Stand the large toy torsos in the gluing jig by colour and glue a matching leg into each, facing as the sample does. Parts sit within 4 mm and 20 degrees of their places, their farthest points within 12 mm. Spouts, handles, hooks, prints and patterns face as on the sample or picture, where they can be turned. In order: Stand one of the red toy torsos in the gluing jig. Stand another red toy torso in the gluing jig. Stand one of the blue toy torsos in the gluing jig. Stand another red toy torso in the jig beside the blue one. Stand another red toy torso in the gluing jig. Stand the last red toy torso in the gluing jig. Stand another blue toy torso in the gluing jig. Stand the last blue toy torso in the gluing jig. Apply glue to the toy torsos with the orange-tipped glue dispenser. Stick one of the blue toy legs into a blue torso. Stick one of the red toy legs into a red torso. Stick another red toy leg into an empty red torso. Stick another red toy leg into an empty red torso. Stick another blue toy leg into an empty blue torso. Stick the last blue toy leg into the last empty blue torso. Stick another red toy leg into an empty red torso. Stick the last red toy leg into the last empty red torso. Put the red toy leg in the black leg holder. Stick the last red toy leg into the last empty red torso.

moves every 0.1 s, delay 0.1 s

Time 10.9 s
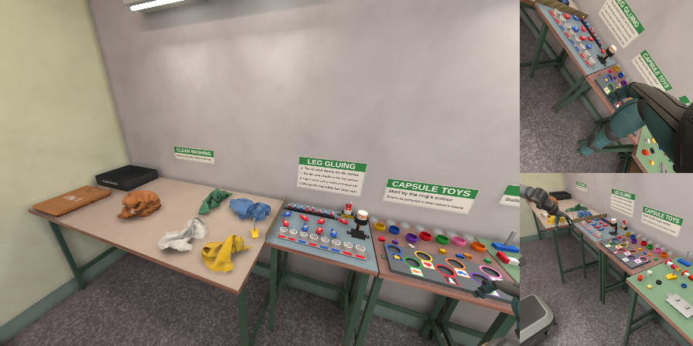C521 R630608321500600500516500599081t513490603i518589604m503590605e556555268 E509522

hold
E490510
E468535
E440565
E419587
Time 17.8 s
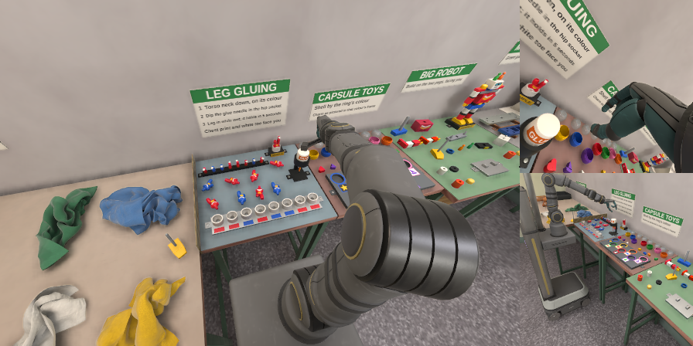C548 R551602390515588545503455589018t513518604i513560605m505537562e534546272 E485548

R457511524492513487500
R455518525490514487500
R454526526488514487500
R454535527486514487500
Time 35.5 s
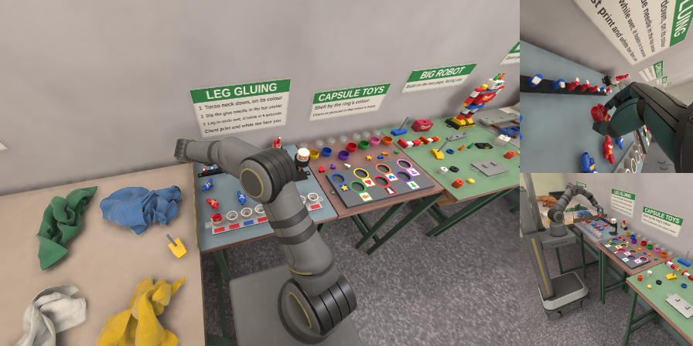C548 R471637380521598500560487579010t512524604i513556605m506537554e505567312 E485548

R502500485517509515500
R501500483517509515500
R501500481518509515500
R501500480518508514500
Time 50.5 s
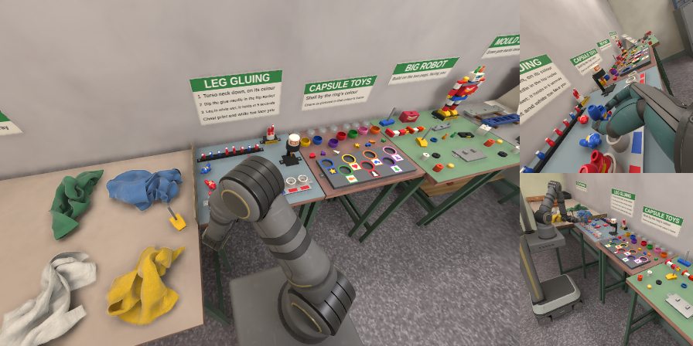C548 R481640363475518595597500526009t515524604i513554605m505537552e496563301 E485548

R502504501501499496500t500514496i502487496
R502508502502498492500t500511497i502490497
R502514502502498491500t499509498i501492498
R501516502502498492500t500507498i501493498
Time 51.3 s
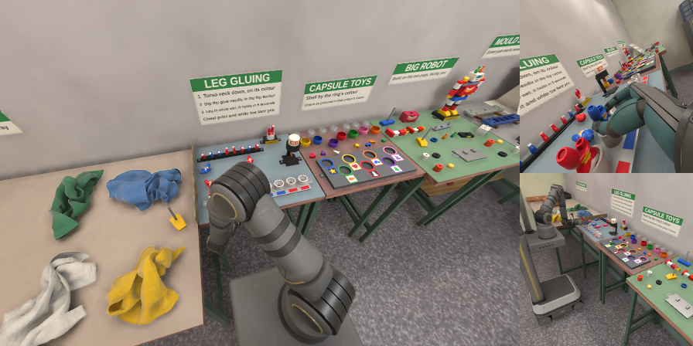C548 R482646364475517595595486528010t515523604i513555605m505537553e491569304 E485548

Rt498505499i500496499m500500502
R501503501
Rt497505499m500500502
hold
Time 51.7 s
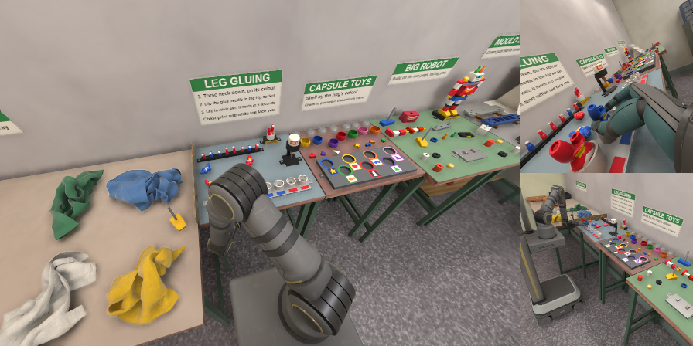C548 R482648364475518595595486528011t515523605i513554605m505537555e490571305 E485548

hold
Rt498503499i501498499
Rt499501500i500499500
Rt500499500i500501500m500500499
Rt500499500i500501500
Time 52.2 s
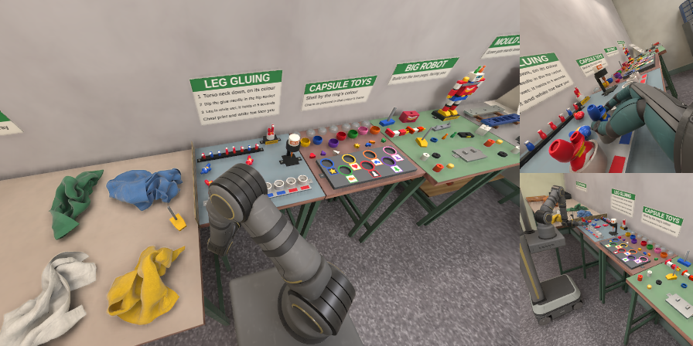C548 R482648364475518595595486528011t515522605i513555605m505537556e490571305 E485548

Rt500498500i500502500
Rt500497500i500503500
Rt499494500i500506500m500500501
Rt498494500i500506500m500500502
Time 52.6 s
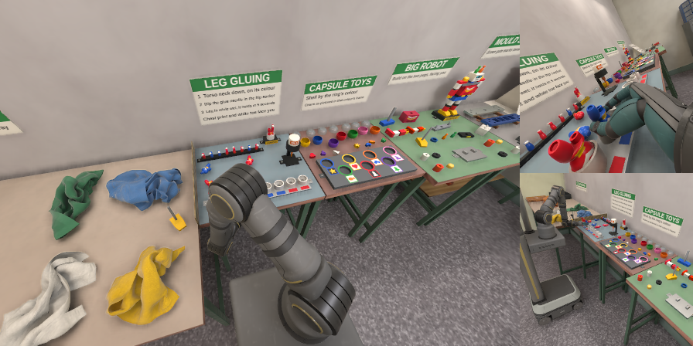C548 R482648364475518595595486528015t516520605i513557605m505537555e490571305 E485548

Rt498496500m500500505
R501500500500500501500t498499500m500500505
R501500499m500500504
R503499494t499501500m500500503
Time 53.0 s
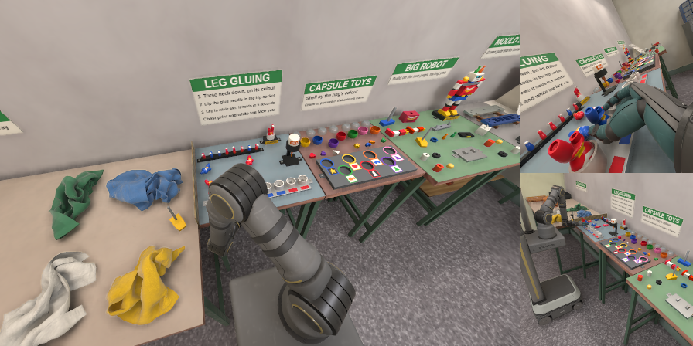C548 R482648364475518595595486528023t514515605i513562605m505537559e490571305 E485548

R504496489
R504488487
R504479488499500500500
R502470493495502500500
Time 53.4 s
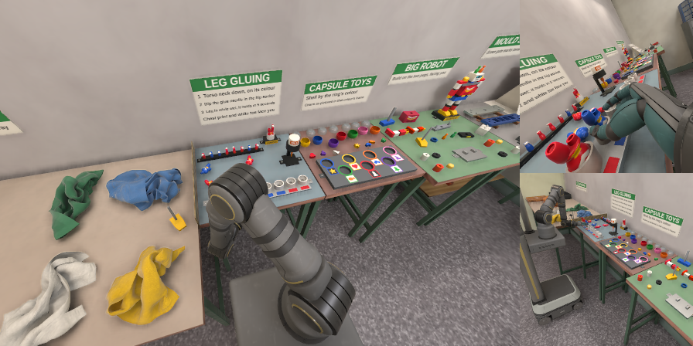C548 R483648359475518595595487527022t513516605i513563605m505537562e490571302 E485548

R502466498490504500500
R503470505484507500500
R506477513479508500500
R509485524477509500500
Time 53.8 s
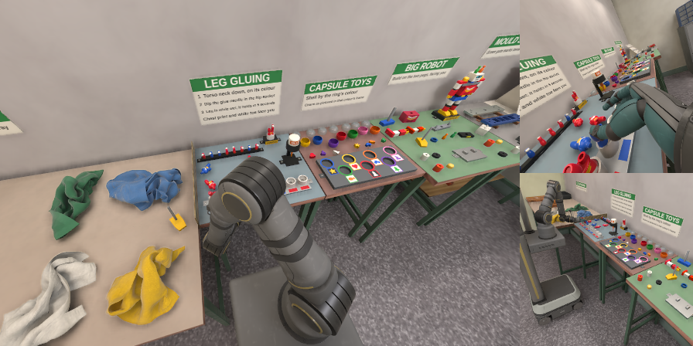C548 R484638359478526594596489525022t513516605i513563605m505537562e498560298 E485548

R513491534476509501500
R516494542476509501500
R518496545475509501500
R517500541475509501500
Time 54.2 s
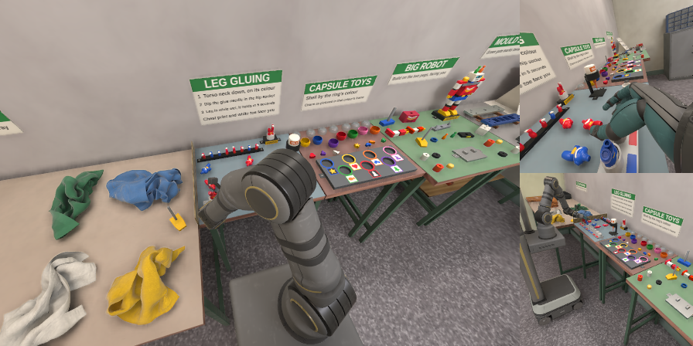C548 R487635368488550586598495517022t513516605i513563605m505537562e508554296 E485548

R514505534475509501500
R509516523476509501500
R505525515476509500500
R502526508479508500500
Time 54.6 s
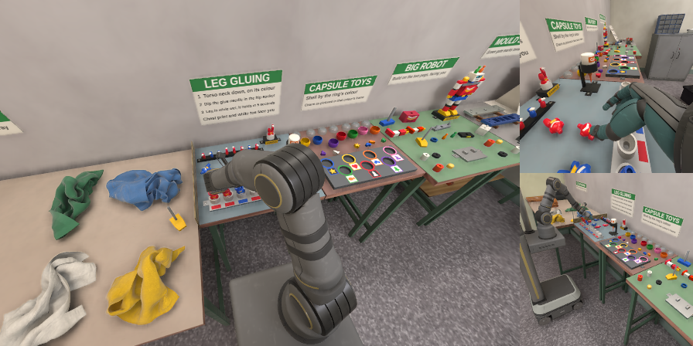C548 R492637379496571570600499507022t513516605i513563605m505537562e510555301 E485548

R501522504483506500500
R501514502489504501500
hold
hold
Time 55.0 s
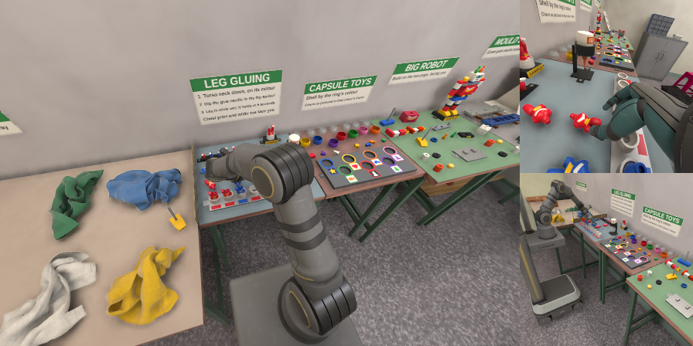C548 R493646379501584554600500499022t513516605i513563605m505537562e509561306 E485548

hold
R500500500
hold
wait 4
R501508506500499500500
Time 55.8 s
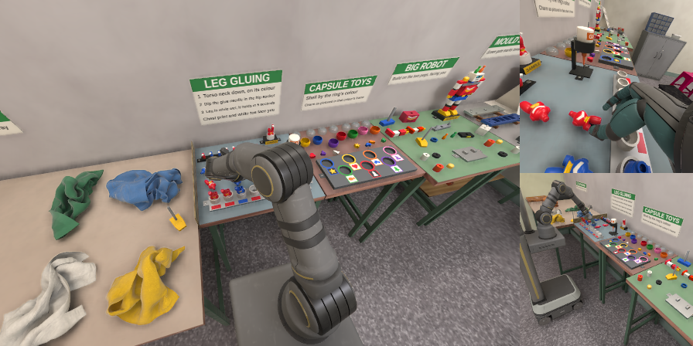C548 R493647379501585553600500498022t513516605i513563605m505537562e509562306 E485548

R501517512499498499500
R501522517
R501522517
R501517514500500500500
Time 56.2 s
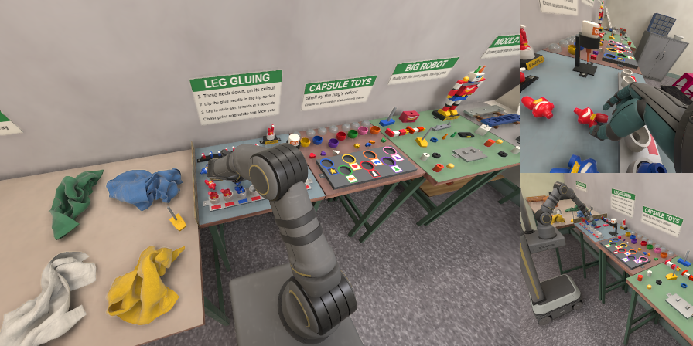C548 R493653383501586552600499500022t513516605i513563605m505537562e507566310 E485548

R501513510
R501507506
hold
hold
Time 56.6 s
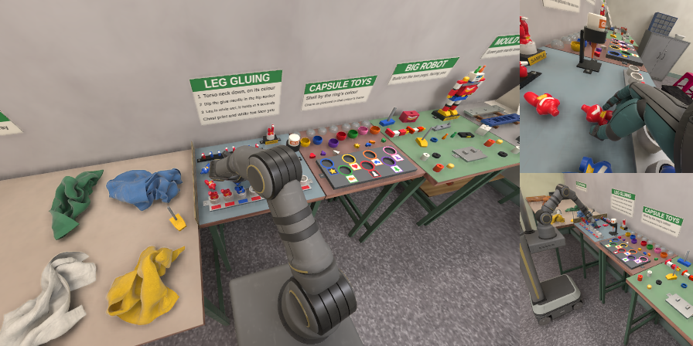C548 R493656385501585552600499499022t513516605i513563605m505537562e506569312 E485548

hold
Rt500504500i500497500
R501500500t500506500i500495500
Rt500506500
Rt500506500i500495500
Rt500505500i500495500
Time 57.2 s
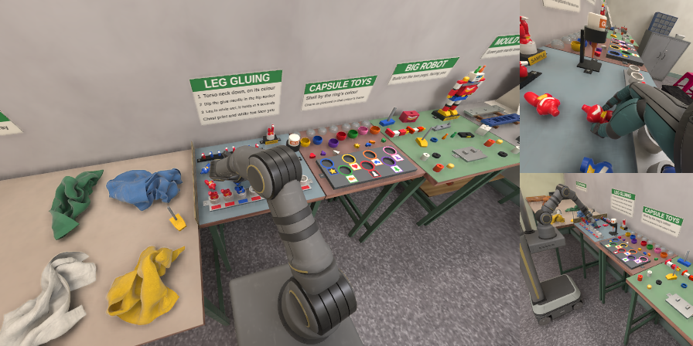C548 R493656385501585552600499499015t513521605i513559605m505537562e506569313 E485548

Rt500505500i500495500
Rt500503499i500497499
Rt500509497i501491497m500500498
Rt501515495i502485495m500500497
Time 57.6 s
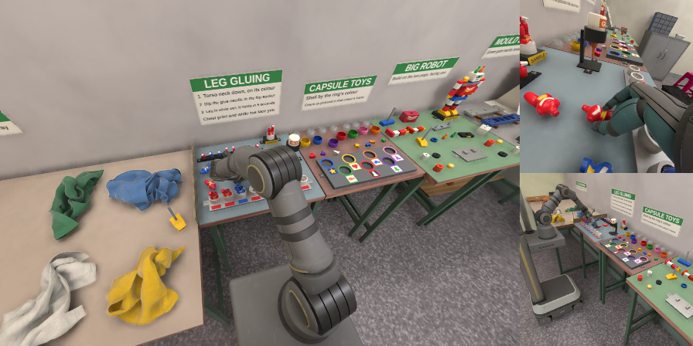C548 R493656385501585552600499499011t513523605i513557606m505537562e506569313 E485548

Rt501516494i502485495
R500499500t501516495i502485496m500500497
R500493500i503485495
R500485500m500500497
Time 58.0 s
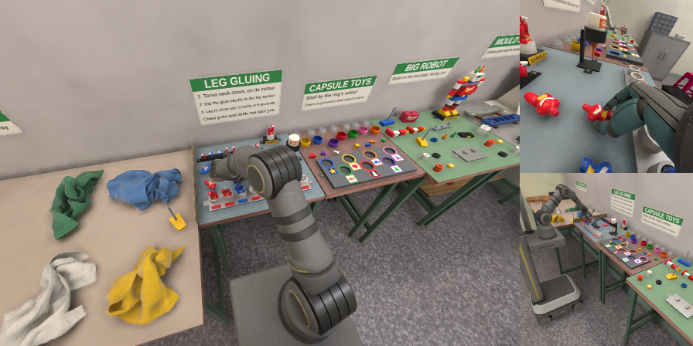C548 R493656385501585552600499499009t513525604i513555605m505537559e506569313 E485548

R501471501499497496500
R500459501498493492500
R500452501496489487500m500500498
R499450500495486484500
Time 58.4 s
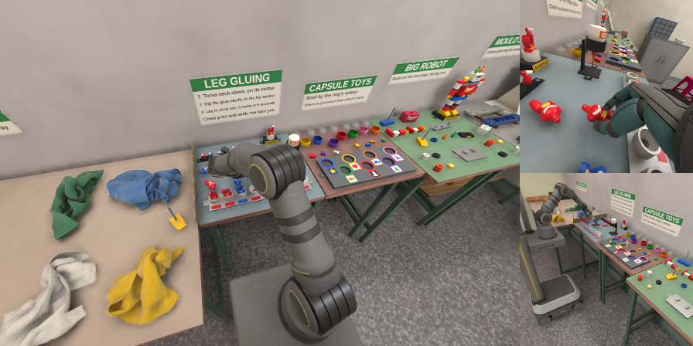C548 R493647385503586551600495504009t513525604i514555605m506537556e508564309 E485548

R500454500495484482500
R500460500495483482500t502515495m500500498
R500470500495482482500
R499479500495482482500
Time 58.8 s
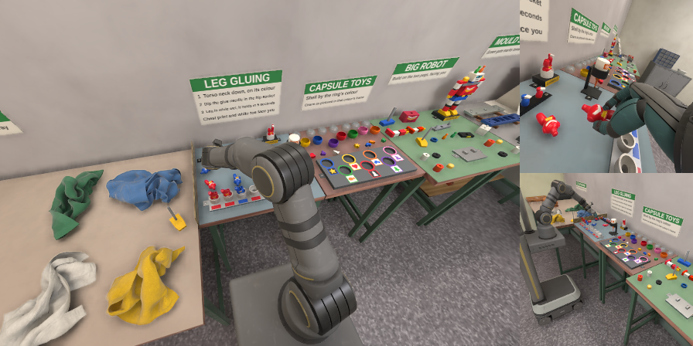C548 R493634385510588547596479519009t513525604i514555605m506537555e509561305 E485548

R499488500495481482500
R499494500495481482500
R499498499495481483500
R499500499495481484500
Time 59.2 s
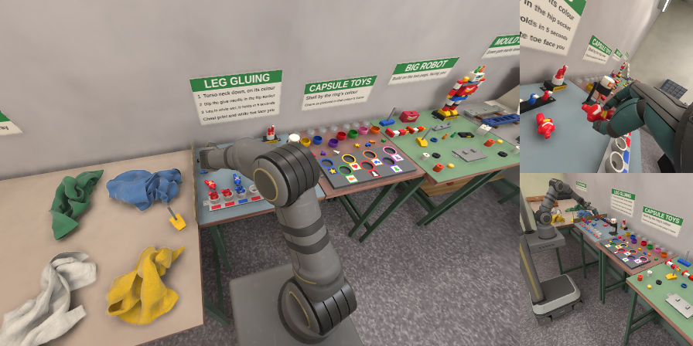C548 R493629385518587545583462540009t513525604i514555605m506537553e510559302 E485548

R499500499495480484500
R500500499495480484500
R499500498496479485500
R499500498496479485500
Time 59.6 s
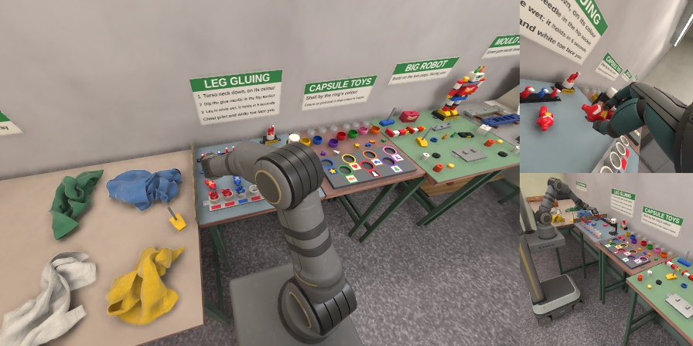C548 R493628385524586545564451559009t513525604i514555605m506537553e511557300 E485548

R499500498496479486500
R500500498497479486500
R500500497497478486500
R500500497497478486500
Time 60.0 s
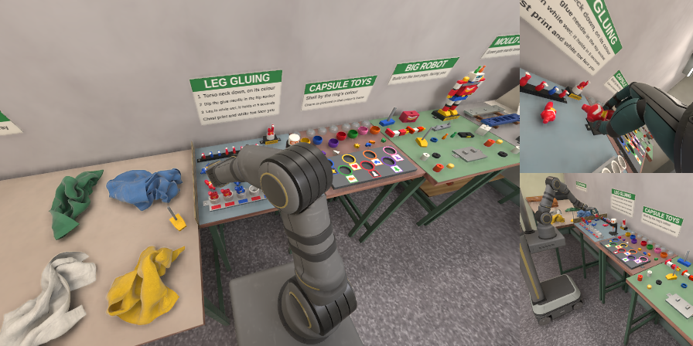C548 R492628384527584547540445574009t513525604i514555605m506537553e513554296 E485548

R499500496498478487500
R500501496498478487500
R500501496499477487500
R500500496499477487500
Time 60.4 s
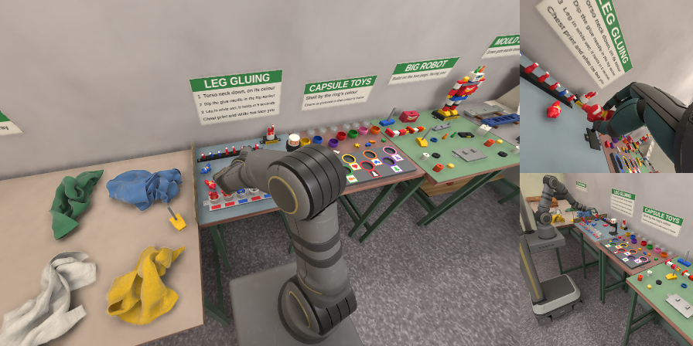C548 R492627385527581552512443581009t513525604i514555605m506537553e516551295 E485548

R499500496500477488500t503516495i501485495m500501499
R499501496500477488500
R500501497501477488500
R500501497501477488500
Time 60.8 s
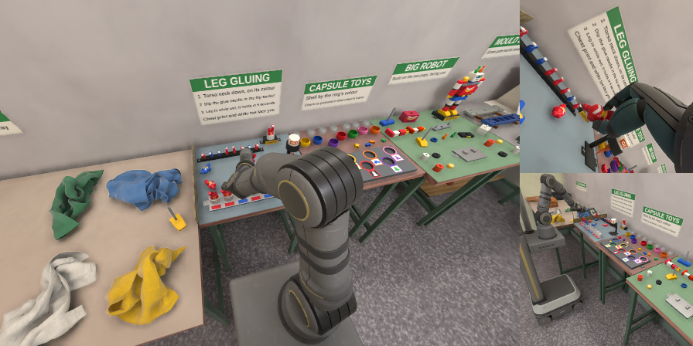C548 R491627384524577559483444581009t514525604i513555605m506538553e519549291 E485548

R500500496502477488500
R500501496503477488500
R500501496504478488500
R500501497504477488500
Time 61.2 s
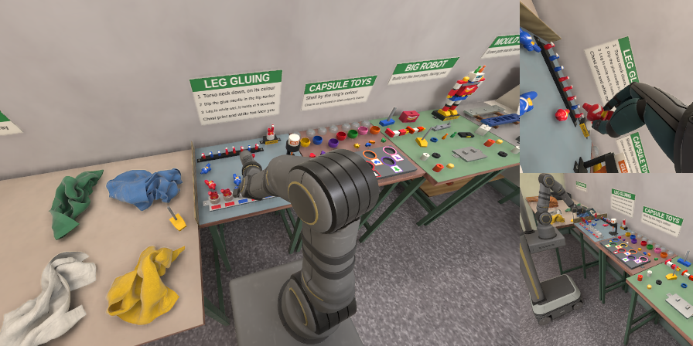C548 R491627383519573566455446572009t515525604i513555605m506538552e522548289 E485548

R500500497504477487500
R501500498505477487500t500516495
R501501497506478487500
R500502498506478487500
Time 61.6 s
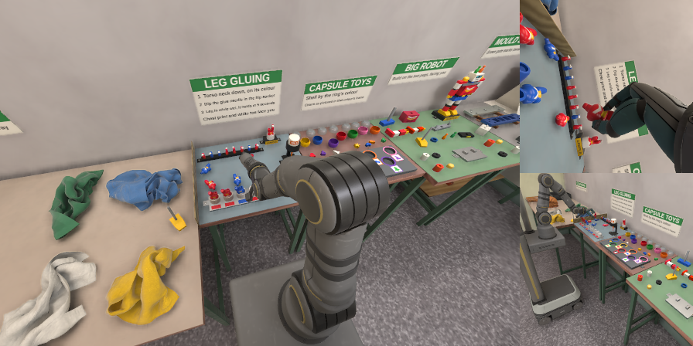C548 R491627382511567573432451555009t514525604i513555605m506538552e524547288 E485548

R500501498507478487500
R501501498507478487500
R501501498507479487500
R501501499508479486500
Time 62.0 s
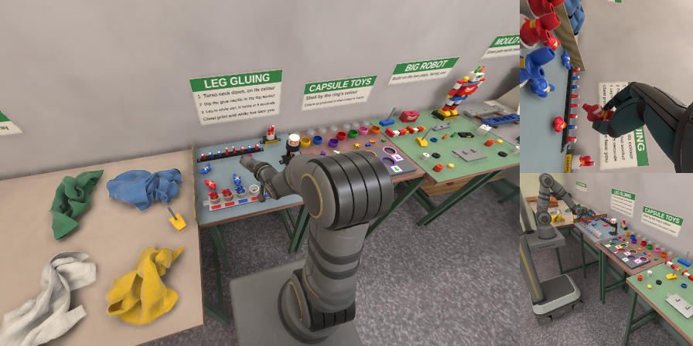C548 R490627382502560580415459533009t514525604i513555605m506538552e526547289 E485548

R501501499508480486500
R501502499509480486500
R501506499509480486500
R502511500509481485500
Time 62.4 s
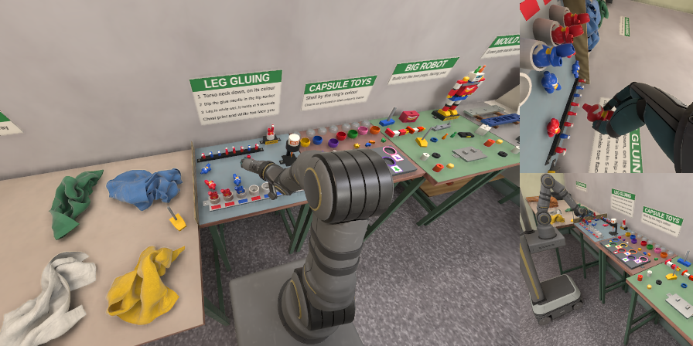C548 R490627381492553584405472509009t514525604i513555605m506538552e527548291 E485548

R501521500510481484500
R501530500510482484500
R501531500509484486500
R501526500507488489500
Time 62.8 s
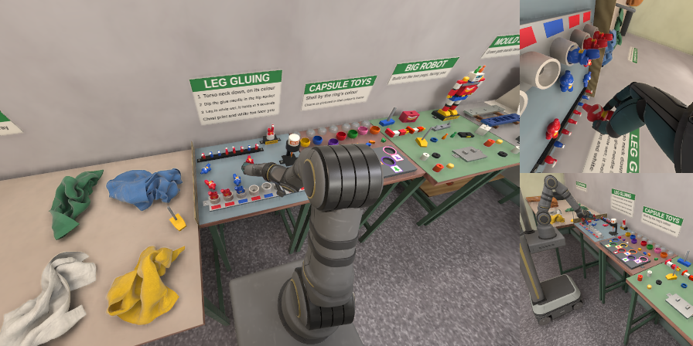C548 R490633381482546587402489486009t514525604i513555605m506538552e527550297 E485548

R501516500504492493500
hold
hold
hold
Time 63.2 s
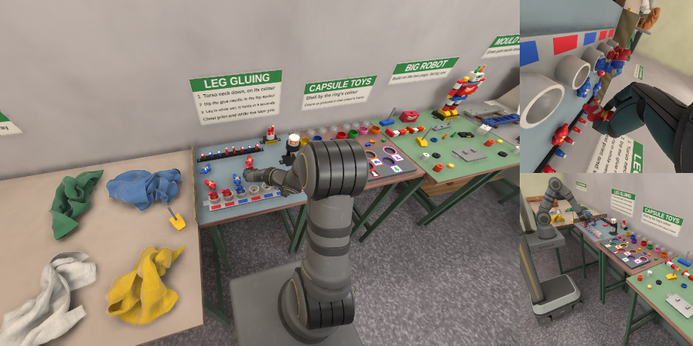C548 R490641379477543587403500475009t514525604i513555605m506538552e527554301 E485548

hold
B496500500
Rt500515495 B484500500
B470500500
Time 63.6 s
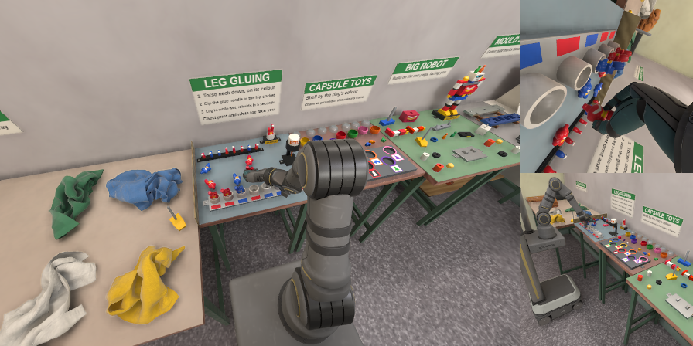C548 R491641378477543587403500474009t514525604i513555605m506538552e527554300 E485548

B463501500
B469501500
B483500500
hold
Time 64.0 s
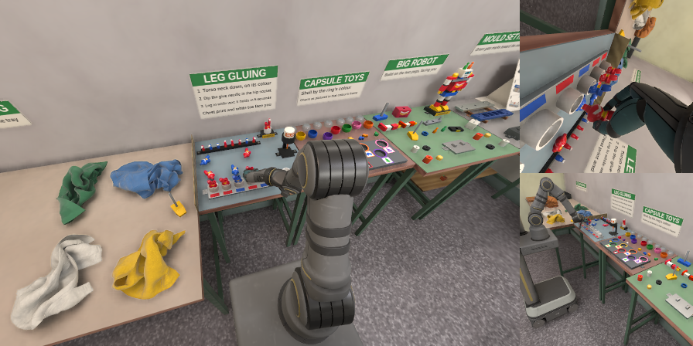C548 R496639377476542587404500473009t513525604i513555605m506538552e533553301 E485548

hold
hold
hold
hold
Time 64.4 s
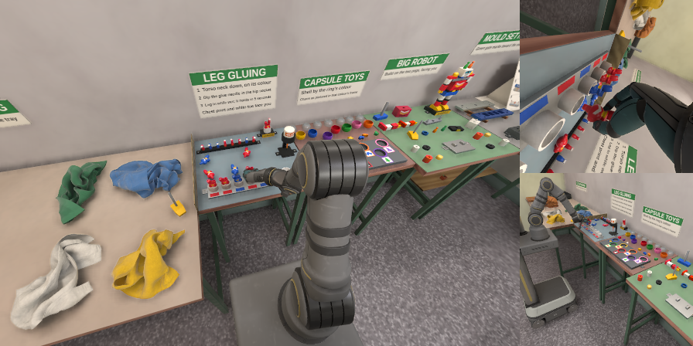C549 R490642377477543587403500474009t513525604i513555605m506538552e527556298 E485548

hold
R501504500500501500500t500513496i502487496
R502508500501502499500t500510497i502489497
R502513501501502498500t500508498i502491498
R501516501501501496500t500507498i501493498
